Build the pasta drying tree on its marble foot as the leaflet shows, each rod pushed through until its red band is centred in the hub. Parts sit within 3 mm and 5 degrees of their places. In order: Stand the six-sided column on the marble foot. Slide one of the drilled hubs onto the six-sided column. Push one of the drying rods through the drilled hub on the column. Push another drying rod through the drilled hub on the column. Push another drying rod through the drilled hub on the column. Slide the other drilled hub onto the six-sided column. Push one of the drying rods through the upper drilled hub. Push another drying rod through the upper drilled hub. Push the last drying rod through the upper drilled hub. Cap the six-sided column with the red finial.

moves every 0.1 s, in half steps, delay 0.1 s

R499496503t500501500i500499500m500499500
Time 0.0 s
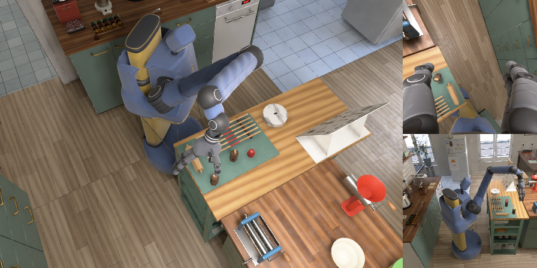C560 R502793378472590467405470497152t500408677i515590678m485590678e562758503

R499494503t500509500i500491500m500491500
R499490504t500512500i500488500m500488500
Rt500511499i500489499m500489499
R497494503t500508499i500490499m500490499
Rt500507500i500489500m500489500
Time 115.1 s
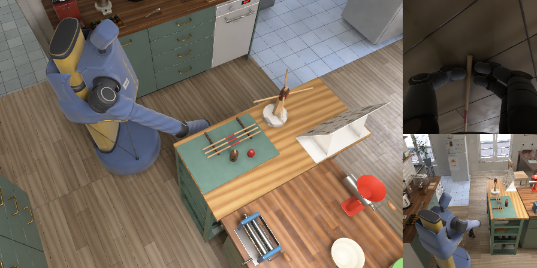C560 R517999580500600500507500600011t500483658i515517660m485516660e474941517

Rt500503500i500495500m500495500
Rt500503500i500495500m500495500
Rt500499500i500495500m500500501
Rt500502498i500499499m500498499
hold
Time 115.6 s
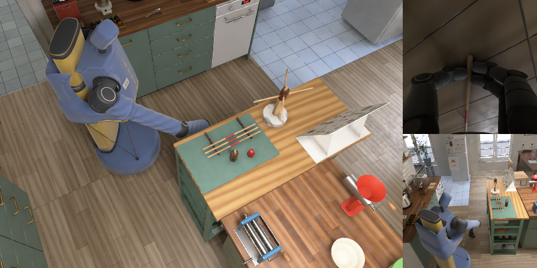C560 R517999580500600500507500600005t500485659i515512660m485512660e475941517

Rt500504498i500499499m500497499
Ri500498499
hold
R500496500
R500490500
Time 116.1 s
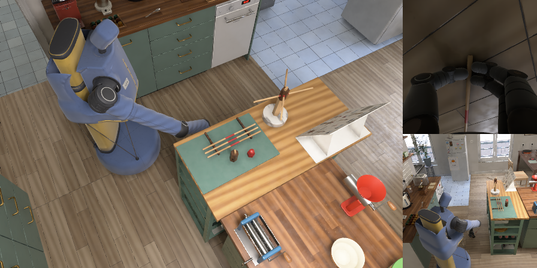C560 R517999580500600500507500600004t500485658i515512660m485512660e474941517

R500482500
R498476501
R498474501t500503499i500497499m500497498
R501468502t500504499
R503462501t500504498m500496498
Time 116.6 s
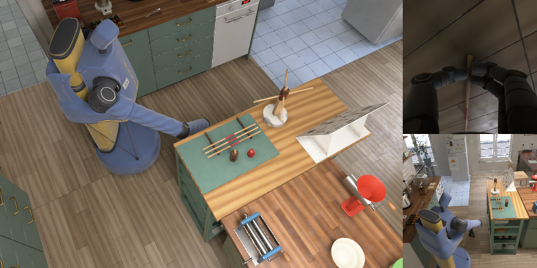C560 R517999580500600500507500600003t500486658i515511659m485511660e477939513

R502454499t500505498i500496499m500495498
R498454501t500506497m500495497
R500456500i500495498m500494497
R500464500e515478489
R500480500t500508496i500494497m500493496e510486499
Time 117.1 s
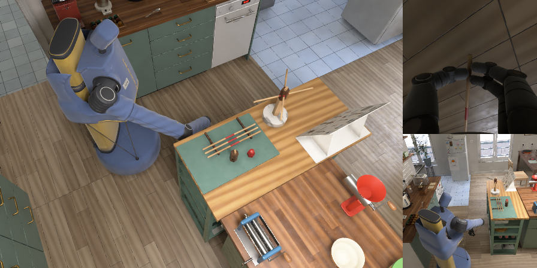C560 R517999580501600500507500600003t500486659i515511660m485511660e482933505

Re503498503
R498498501
Rt500509494i500493496m500492495
hold
hold
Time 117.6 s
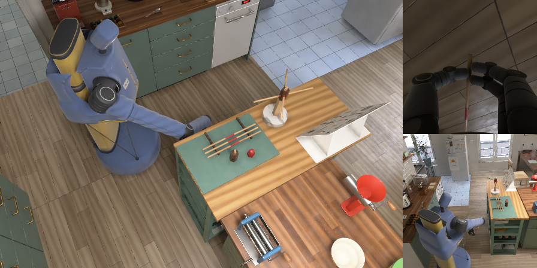C560 R517999580500600500507500600002t500486659i515511660m485511660e483931504

Rt500510494i500492496m500491495
R500496500
R500490500t500511493i500491496m500490494e497496505
R500484500e497488505
R500478500t500512492i500490495m500489494e497480505
R500472500e499476504
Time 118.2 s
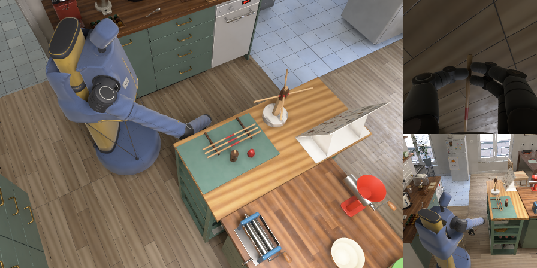C560 R517999580500600500507500600002t500486659i515511660m485511660e483929504

R500464500e499468503
R500458500e499464503
R500452500e498460501
R500448500e499456498
R498446501e501454497
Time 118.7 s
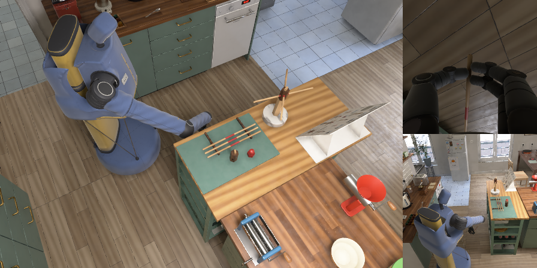C560 R517999580500600500507500600002t500486659i515511660m485511661e483920504

R498452501e501458502
R500454500e499460503
R500456500e497462505
R500456500e497460505
R498458501e497460505
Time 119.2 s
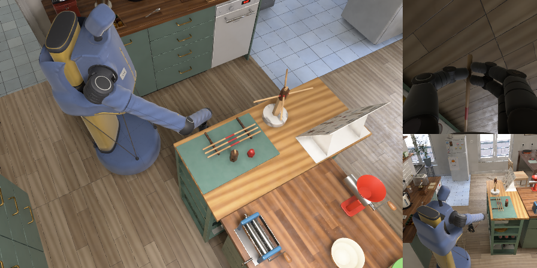C560 R517999580500600500507500600002t500486659i515511660m485511661e484908503

R500456500e499460504
R500454500e501460502
R500456500e499462503
R500458500e497462503
R498456501e499460503
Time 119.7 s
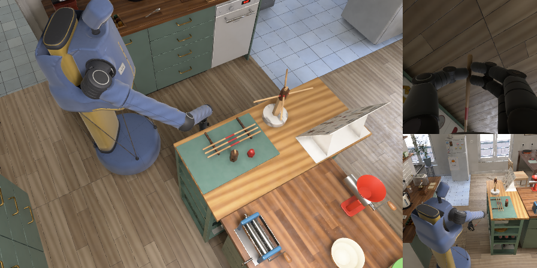C560 R517999580500600500507500600002t500486659i515511660m485511661e484896503

R498456501e499460503
R500456500e499460504
R500458500e497462505
R498458501e497462505
R498454501e499460503
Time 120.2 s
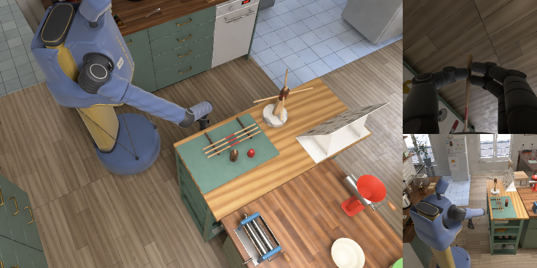C560 R517999580500600500507500600002t500486659i515511660m485511661e484885503

R500454500e499460503
R500456500e499460504
R498458501e498462507
R499456503e499460504
R500456500e499460503
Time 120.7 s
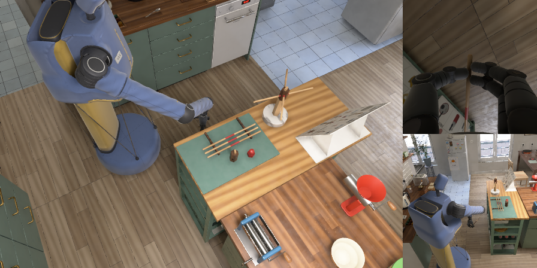C560 R517999580500600500507500600002t500486659i515511660m485511661e484874503

R500454500e499460503
R500456500e497460505
R498456501e497460505
R498452501e499458503
R500452500e501456502
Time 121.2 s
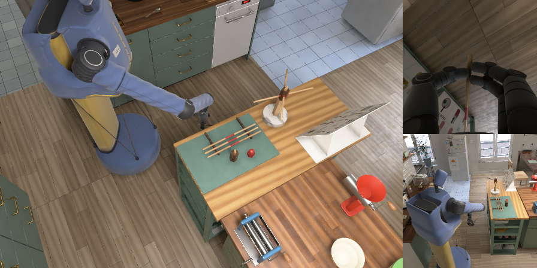C560 R517999580500600500507500600002t500486659i515511660m485511661e484863503

R500454500e499460504
R499458503e497462505
R498456501e499460504
R498454501e499460503
R500454500e499460504
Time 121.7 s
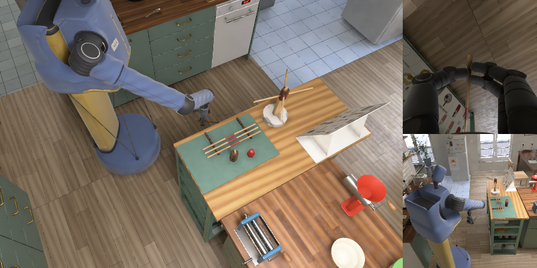C560 R517999580500600500507500600002t500486659i515511660m485511661e484851503

R498458501e497460505
R499456503e497460505
R498454501e499460504
R500456500e499460504
R500462500e496464508
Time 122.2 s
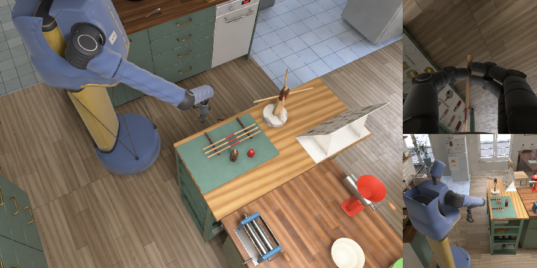C560 R517996580500600500507500600002t500486659i515511660m485511661e484839503

R498470501e494468513
R499476503e497476509
R499482503e499486504
R500488500e501494502
hold
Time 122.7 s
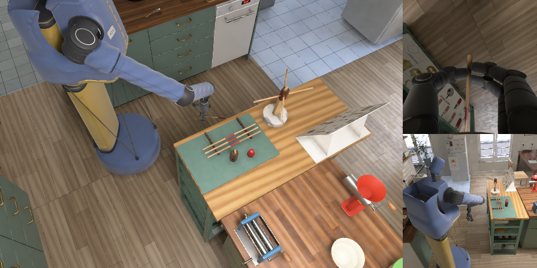C560 R517990580500600500507500600002t500486659i515511660m485511661e483832505

hold
Ri500491496m500489493
hold
hold
R495474504
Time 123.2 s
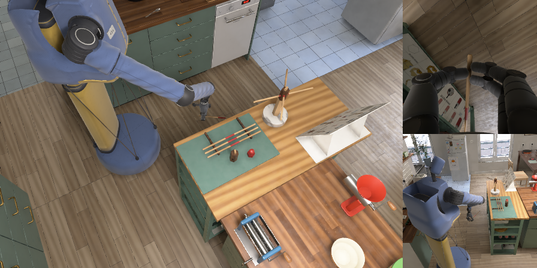C560 R517990580500600500507500600002t500486659i515511660m485511660e483831504

R492450507
R490428507
R487412511
R487394511e531444467
R485384513e534438468
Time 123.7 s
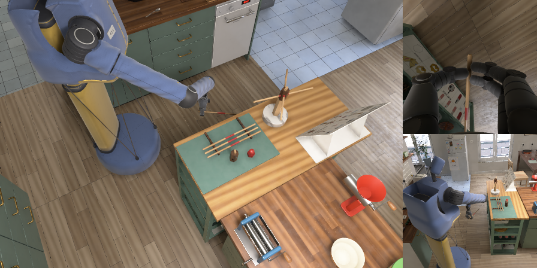C560 R514970581501600500507500600002t500486659i515511660m485511660e489821495

R484378516e531440471
R481378514e528442474
R483378514e527440481
R483380514e526438483
R483380514
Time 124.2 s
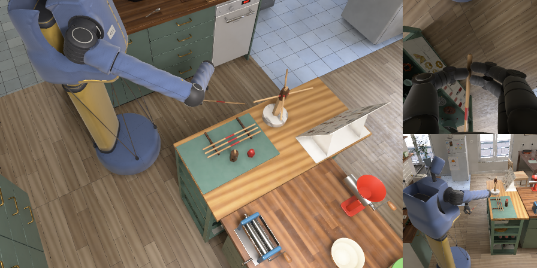C560 R510941584501600500507499600002t500486659i515511660m485511660e495808488

R483378514501500502500
R483380512506502500500
R483380512510502499500e513442460
R480382515513502500500e510442459
R475382521513502500500
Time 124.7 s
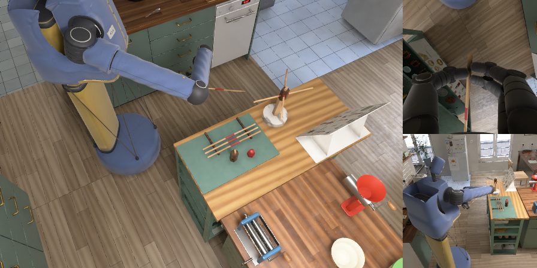C560 R506910587503600506508493599002t500486659i515511660m485511660e500792479

R469384527515502500500
R462390533515502500500
R456394539515504500500e505462484
R449398546515504500500e508460493
R446398549516502497500
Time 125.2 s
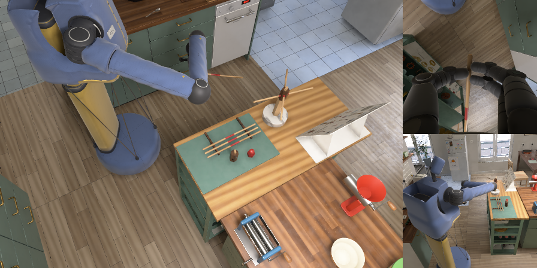C560 R496880594505598520510480597002t500486659i515511660m485511660e501780472

R444402549516502499500
R444402549516502499500
R446402549515502500500
R446402549515502500500e511460515
R446402549515502500500e512456517
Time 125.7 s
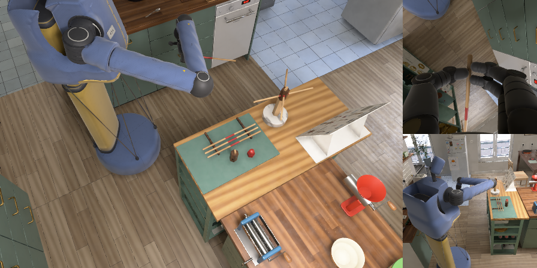C560 R482854607508594533512466593002t500486659i515511660m485511660e504771474

R444402549516502499500e509458522
R448404546515502500500
R451412543512502498500
R458422539508500499500
R466440532e507432529
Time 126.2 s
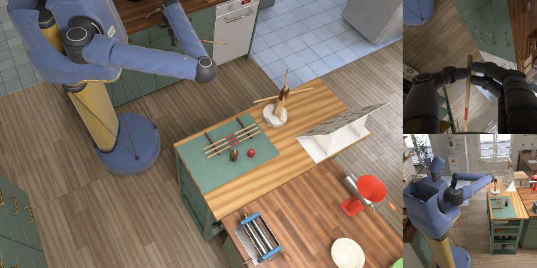C560 R468829619510589545513454588002t500486659i515511660m485511660e508757483

R476456524e503418522
R486476515502500499500e502446506
R493492504
hold
hold
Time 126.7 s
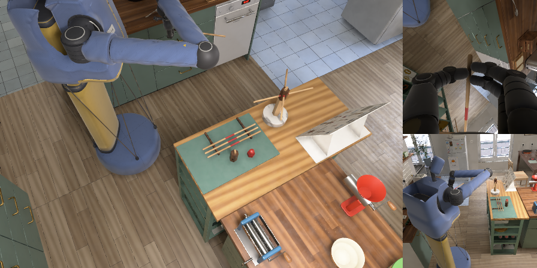C560 R464821622510588546513453587002t500486659i515511660m485511660e509742490

hold
hold
hold
hold
R497498503
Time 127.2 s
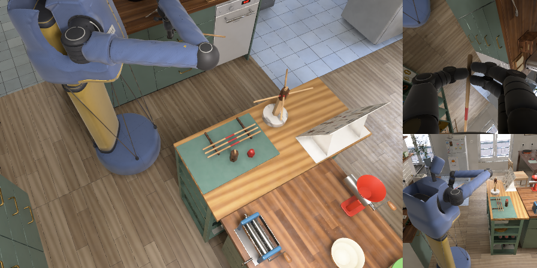C560 R464822622510588546513453587002t500486659i515511660m485511660e509742489

hold
R497498503
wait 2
B502502497
B508507488
R499500504 B516514474
B525522461
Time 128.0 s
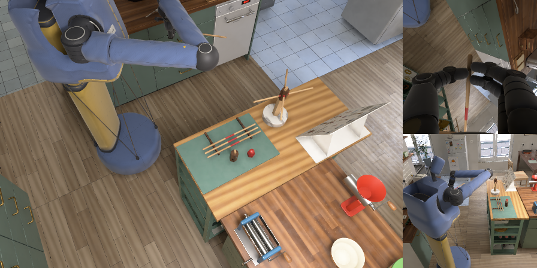C560 R467821621511588546515453587002t500486659i515511660m485511660e509742489

B533529449
B539533440
B544537432
B548540427
B550541425
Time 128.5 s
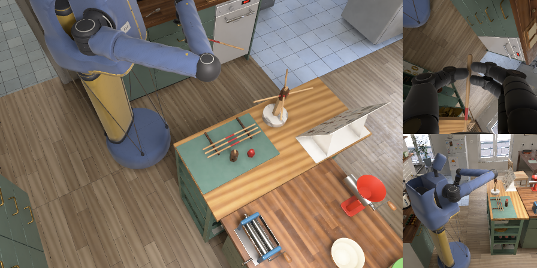C560 R499822611521588542533453582002t500486659i515511660m485511660e511743474

B549540425
B547539428
B543536435
B537531443
B530526453
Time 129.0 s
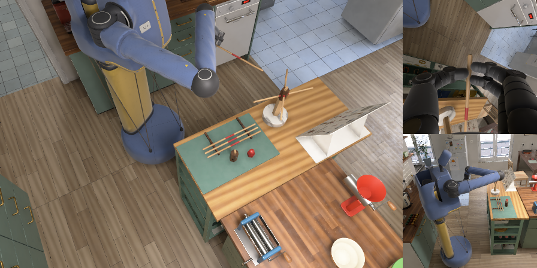C560 R532822590531588536554453570002t500486659i515511660m485511660e507743453

B522520466
B513512480
hold
hold
hold
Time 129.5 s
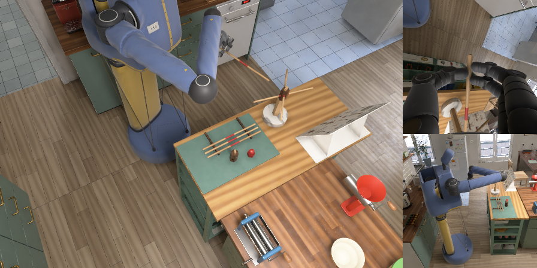C560 R542822581534588533559453565002t500486659i515511660m485511660e505742445

hold
hold
hold
hold
hold
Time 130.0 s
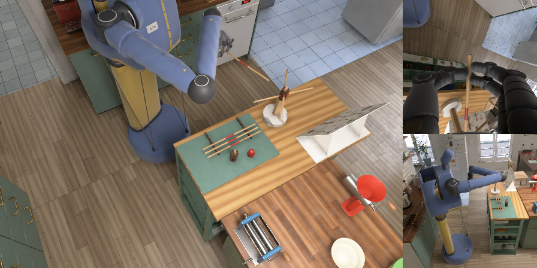C560 R542822581534588533559453565002t500486659i515511660m485511660e505743445

R508498493
R522498483
R535496470501500502500
R541494464
R540496462
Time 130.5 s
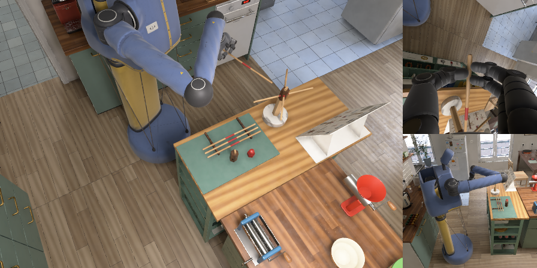C560 R547821576533588533560453565002t500486659i515511660m485511660e502744442

R536498469500498500500
R529498478
R520498485
hold
R502498499
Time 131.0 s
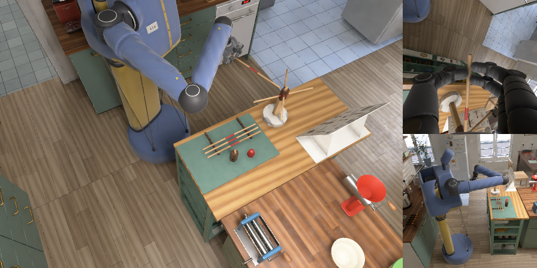C560 R555821568532588534559453566002t500486659i515511660m485511660e496746436

hold
hold
hold
R503498503
R506498500
R508496498
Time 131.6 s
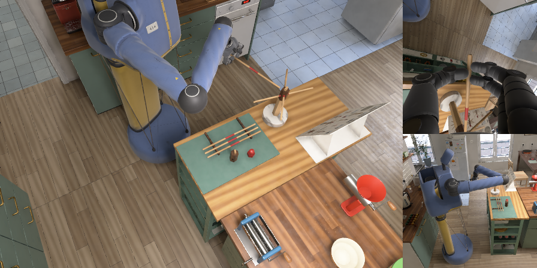C560 R555821568533588534559453566002t500486659i515511660m485511660e496746436

R508496498
R508496498
R508496498e494498494
R507498496e491496492
R509500495
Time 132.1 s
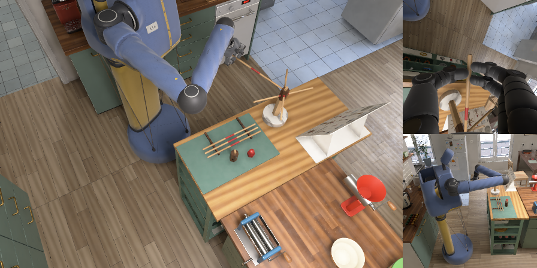C560 R558820566533588534559453566002t500486659i515511660m485511660e495746436

R507500496
R509496495
R506500498
R503500501
hold
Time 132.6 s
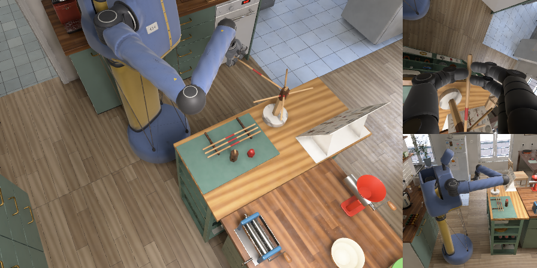C560 R560821564532588534559453565002t500486659i515511660m485511660e494746435

hold
R510498493t500511493i500493496m500490494
R524498482t500510494i500493497m500491495
R538498469t500509494i500494497m500492495
R550500459499502498500t500508495
R558500450i500495498
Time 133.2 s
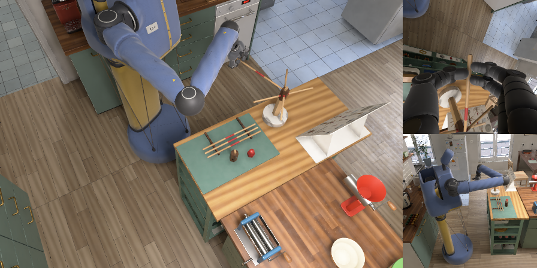C560 R565821560533588534559453566002t500486659i515511660m485511661e492746433

R561500447m500493495e480502483
R561498447t500507495i500496498e482498485
R561498447e486500488
R559500448m500493496
R558498450
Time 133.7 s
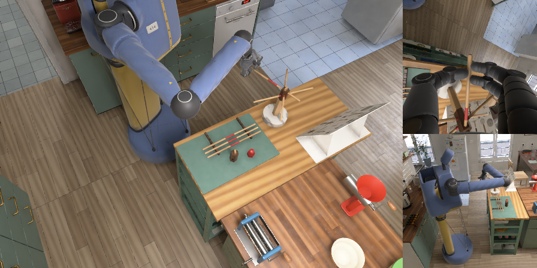C560 R581821546533588534559453565002t500486659i515511661m485511660e488747430

R547498458t500507496
R538498467
R530498476
R522498484
R511498494
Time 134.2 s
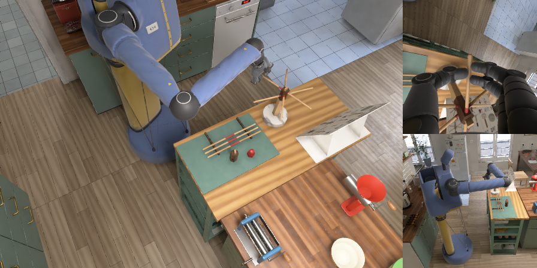C560 R593821534533588534559453565002t500486659i515511661m485511660e488747429

R503500501
hold
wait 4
Rt500503498i500498499m500497498
Rt500501500i500499500m500499500
Rt500498500i500502500m500502500
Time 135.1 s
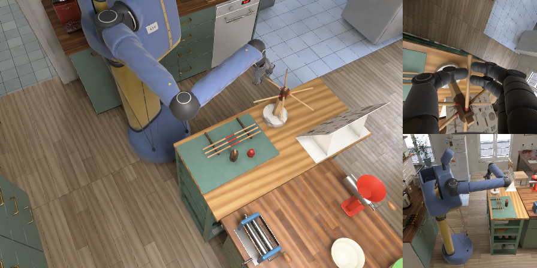C560 R595822533534588533559453565002t500486659i515511661m485511660e488748429

Rt500497500i500503500m500503500
Rt500495500i500505500m500505500
Rt500494500i500508500m500508500
hold
Rt500498499
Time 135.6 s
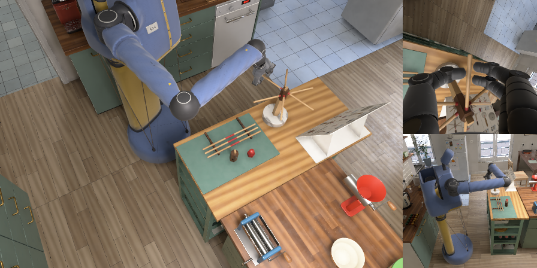C560 R595822533534588533559453565014t500480659i515517661m485517660e488748429

hold
hold
R496488499
R489472493
R483458487t500492500i500507499m500507499e481470487
R477450480t500485501i500516501m500516501
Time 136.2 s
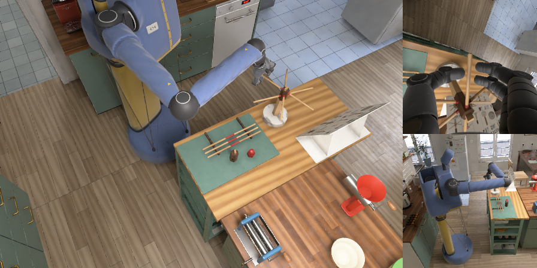C560 R594819532534588533559453565018t500479659i515520661m485520661e487746428

R469456462498500501500t500483505i500518506m500518506
R457478438494498500500
R449500418489496497500
R445516408483496493500e424498453
R445528406479494492500e423494455
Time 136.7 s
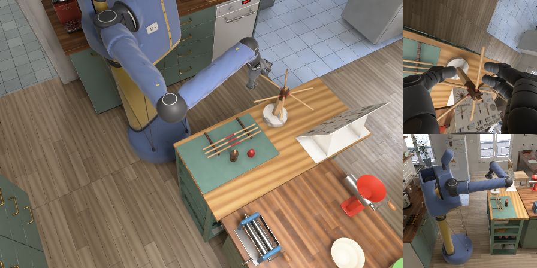C560 R584812518535589530558455568055t500461663i515538666m485538666e474740420

R444536409477494493500
R446540410475494493500
R445540408472494492500t500499501
R446540410472494492500e428504471
R444542409473494494500
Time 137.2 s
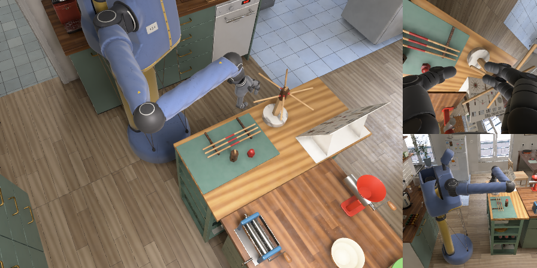C560 R570822491541590513550466579056t500460664i515539666m485539666e454741409

R444542409473494496500
R444542409473494496500
R444544411472494496500e426518478
R446544410472494496500e426516479
R451546413473496496500e425522482
